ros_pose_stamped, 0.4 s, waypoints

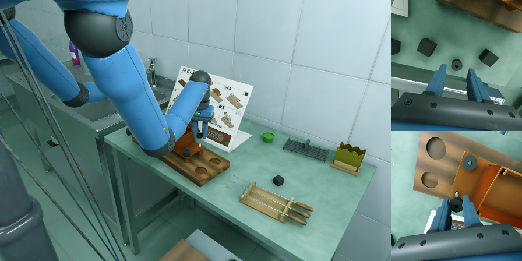R 535 -126 124, 0 0 -100, -34 94 0, 26. L 580 297 62, 0 0 -100, -100 3 0, 42. Base. Camera -246 -651 704, 70 49 -51, 57 -82 0
right_pose: {position: {x: 0.5349, y: -0.1259, z: 0.1244}, orientation: {x: -0.173, y: 0.985, z: -0.002, w: 0.000}}
right_gripper: {position: 0.0260}
left_pose: {position: {x: 0.5803, y: 0.2969, z: 0.0619}, orientation: {x: 0.695, y: -0.719, z: -0.001, w: 0.001}}
left_gripper: {position: 0.0421}
base: {forward: 0.0000, left: 0.0000, turn_left: 0.000}

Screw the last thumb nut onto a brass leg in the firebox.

right_pose: {position: {x: 0.5351, y: -0.1258, z: 0.1092}, orientation: {x: -0.171, y: 0.985, z: -0.003, w: 0.001}}
right_gripper: {position: 0.0153}
left_pose: {position: {x: 0.5803, y: 0.2971, z: 0.0620}, orientation: {x: 0.695, y: -0.719, z: -0.001, w: 0.001}}
base: {forward: -0.0001, left: 0.0000, turn_left: 0.000}
